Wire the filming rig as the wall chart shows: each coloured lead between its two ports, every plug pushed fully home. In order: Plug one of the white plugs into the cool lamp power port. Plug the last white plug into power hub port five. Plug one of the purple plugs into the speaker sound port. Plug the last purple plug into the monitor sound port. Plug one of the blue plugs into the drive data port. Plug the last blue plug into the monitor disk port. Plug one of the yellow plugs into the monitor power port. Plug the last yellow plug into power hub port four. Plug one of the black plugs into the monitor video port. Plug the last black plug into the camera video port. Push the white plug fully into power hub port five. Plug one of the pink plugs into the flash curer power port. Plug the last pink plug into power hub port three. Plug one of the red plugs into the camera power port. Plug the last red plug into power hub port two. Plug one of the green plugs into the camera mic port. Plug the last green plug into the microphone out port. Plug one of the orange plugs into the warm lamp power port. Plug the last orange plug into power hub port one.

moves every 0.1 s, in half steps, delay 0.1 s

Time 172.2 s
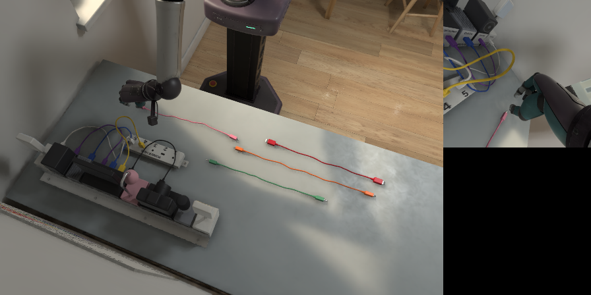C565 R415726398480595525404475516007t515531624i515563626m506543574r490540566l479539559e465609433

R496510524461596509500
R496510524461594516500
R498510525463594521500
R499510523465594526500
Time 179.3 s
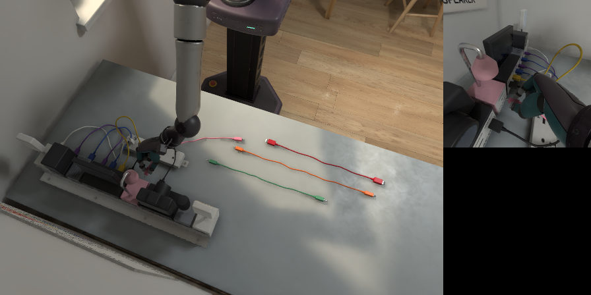C565 R431736341481585451407500536000t516536624i516556626m507545562r490543556l478542551e476627415

hold
hold
hold
hold
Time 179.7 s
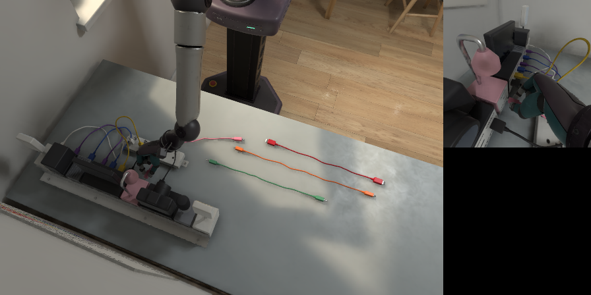C565 R430739340481585451407500536001t517535624i516557626m507545562r490543556l478542551e475629414

R499500502
R497500501
R496502500503500499500
R494502498
R495502496
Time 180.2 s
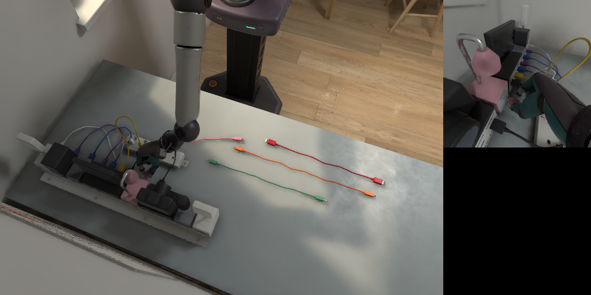C565 R430739339481585451407500536001t517535624i516557626m507545562r490543556l478542551e475630414

R496500494
R496498494
hold
R496498498500500500500
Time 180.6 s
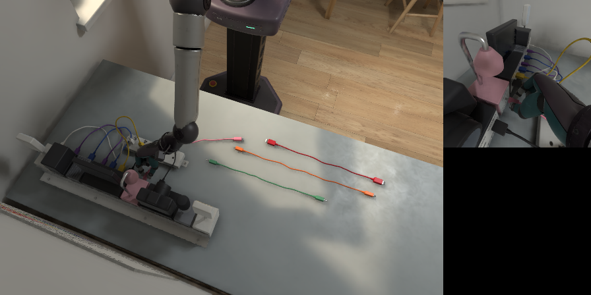C565 R429740338481586452407500536001t517535624i516557626m507545562r490543556l478542551e475631414

R498498499
hold
Rt502516495i502484494
Rt502518493i503481492
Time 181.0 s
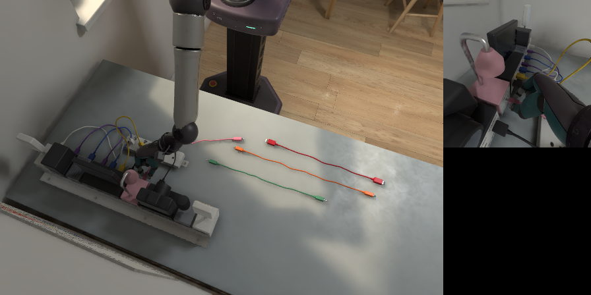C565 R429739338481586452407500536001t516535624i516557626m507545562r490543556l478542551e474631414

R500498500500502500500t503523491i504478490
R501500498500508500500t504525489i505475488
R504500495500516500500t504527488i506473486
R506500492500524500500i505473486
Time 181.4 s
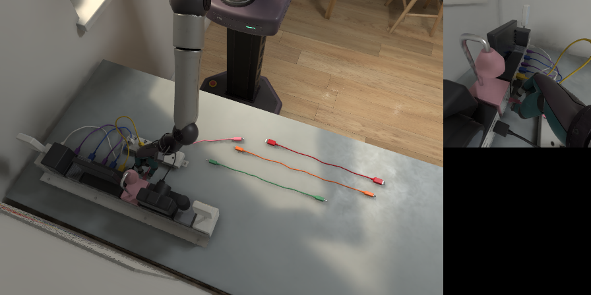C565 R429739338480586452408500539000t516536624i516556625m507545562r490543556l478542551e474632414

R506498487500528500500
R504498486500526500500
R500498485500520500500
R498500484
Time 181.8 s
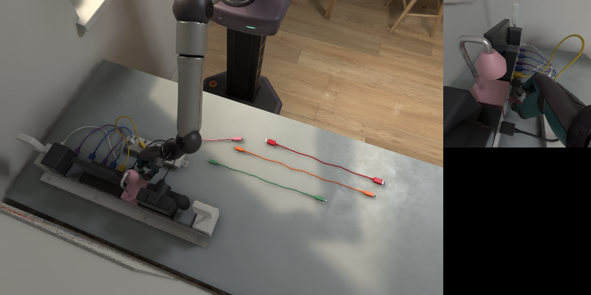C565 R430739337473586456415500552000t515537624i516557626m507545562r490543556l478542551e476636412

R496500483
R494500484498494499500
R493500486498486499500t507524490
hold
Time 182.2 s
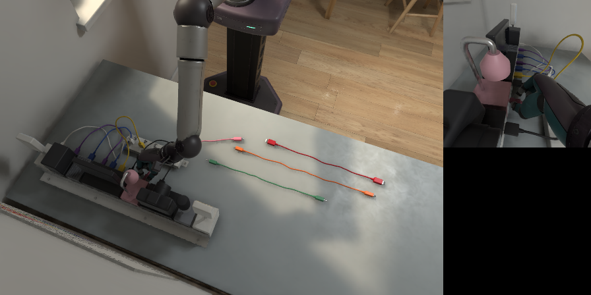C565 R429739335472586457416500554000t514538623i516558626m507545562r490543556l478542551e476639411

hold
hold
hold
R499500493497496501500t504512496i502485494
Rt501500500i500499500
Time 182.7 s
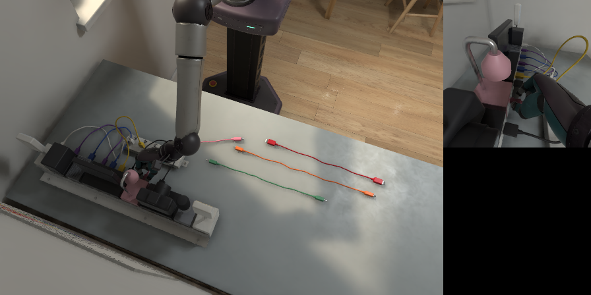C565 R429739335474586456414500550000t514538623i516558626m507545562r490543556l478542551e475638411

R500500496498494499500t500498500i500502500
R498500499500492500500t501496500i500503500
R499500508500492500500t500496500i500502499
R500496511500490500500
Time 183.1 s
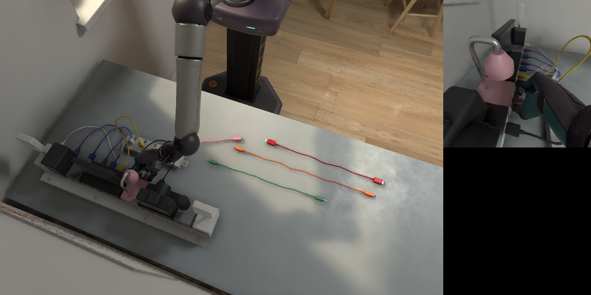C565 R429740334475586455412500548002t513536623i516562626m507545562r490543556l478542551e475638411

R500488511498488499500t500499500i500501500
R501476513497486501500t501499500m500499505r500498503l500498504
R504456517497484501500t501498501m500499504l500499503e505446518
R511440524497482503500t501498501m500499508r500498507l501498506
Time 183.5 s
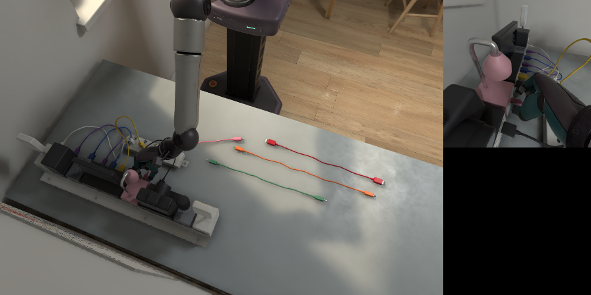C565 R429738335478585453409500542006t514533623i516563626m507544563r490543557l478541552e475634413

R532426538491472511500m500500505r500500504l501499504
R555426550485458520500m500500503r500500503l500500503
R571436557481448524500m500500502r500500502l500500502e572408529
R579450558479442524500m500500502r500500502
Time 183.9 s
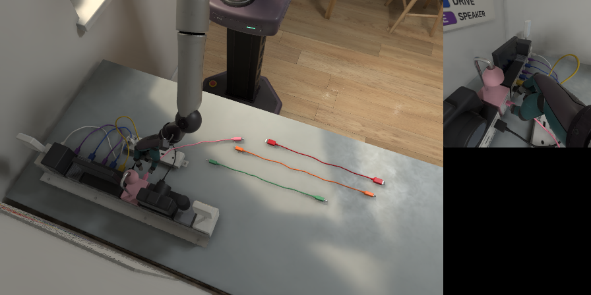C565 R433727340481582446404496527007t514531624i516563626m507544570r490541562l478539557e480619418

R580462556475440522500r500500502
R586462559472434519500m500500502r500500502l501500501
R593460558472426514500m500500502
R603458560472418510500r500499501
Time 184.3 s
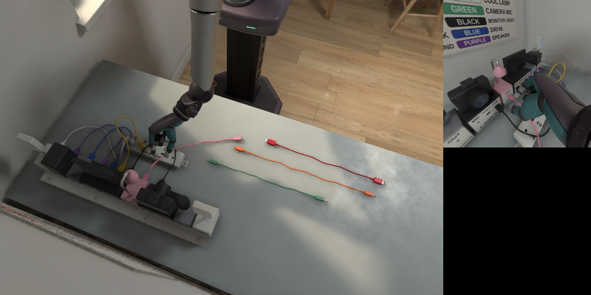C565 R447719349491572431402483495007t514531624i516563626m507543572r490541565l478539559e486608423

R610464563475412502500
R615482567482406497500
R619510567492402494500
R620540565505400493500
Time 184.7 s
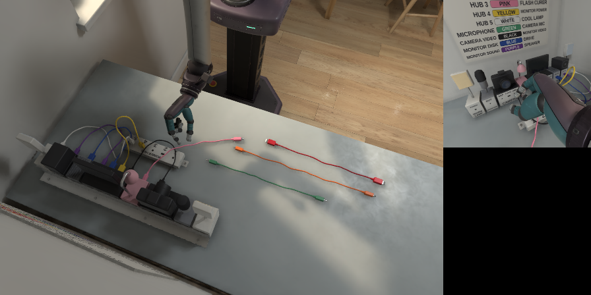C565 R466713359525562426416476452007t514531624i516563626m507543574r490540566l479539559e477604430

R621560563515398496500
R619568562526400500500e482528486
R617572562534402508500e511520474
R607574555535410515500
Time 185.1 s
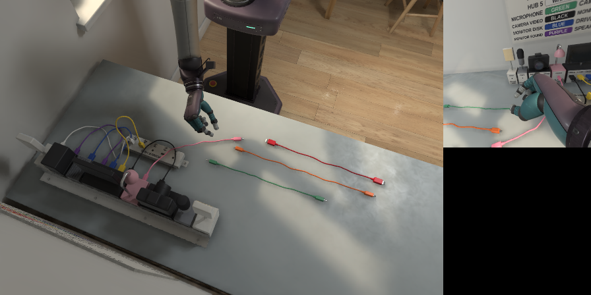C565 R488721371562565456455483412007t514531624i516563626m507543574r490540566l479539559e469608431

R585576541528428516500
R556570526520450513500
R529558513
R513540506
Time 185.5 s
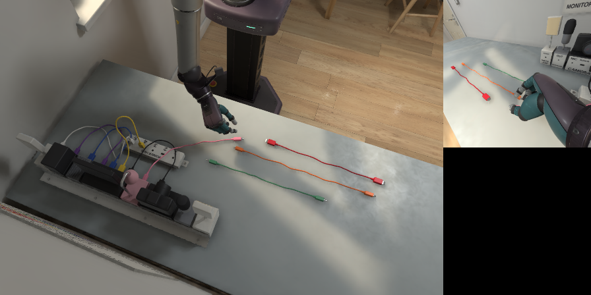C565 R504734380567574498499498400007t514531624i516563626m507543574r490540566l479539559e474613424

R503522503
hold
hold
hold
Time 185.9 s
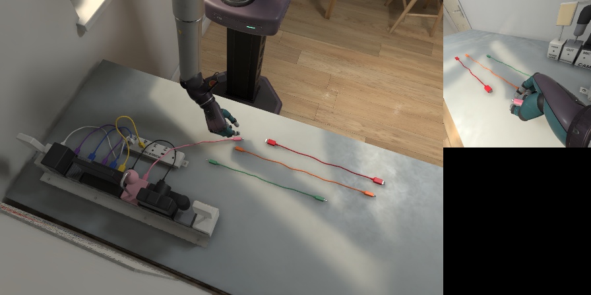C565 R506739381566575502503500400007t514531624i516563626m507543574r490540566l479539559e474617422

hold
hold
hold
R497500501
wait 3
R501506498t500497500i499503499
R501514492500498500500
